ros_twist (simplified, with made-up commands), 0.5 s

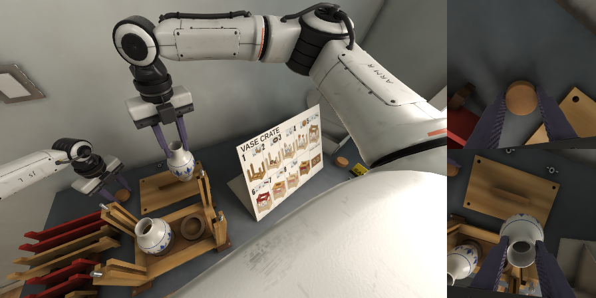R 464 -69 261, 0 0 -100, 6 -100 0, 40. L 572 170 27, 0 0 -100, 62 -78 0, 46. Base. Head -30 47. Camera 139 -40 579, 59 -34 -73, -50 -87 0

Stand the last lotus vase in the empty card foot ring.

right_twist: {linear: {x: -0.202, y: 0.075, z: 0.008}, angular: {x: 0.00, y: 0.00, z: 0.08}}
right_gripper: {position: 0.031}
left_twist: {linear: {x: 0.000, y: 0.000, z: 0.000}, angular: {x: 0.00, y: 0.00, z: 0.00}}
left_gripper: {position: 0.036}
cmd_vel: {linear: {x: 0.000, y: 0.000}, angular: {z: 0.000}}
head: {pan: 0.00, tilt: 0.00}
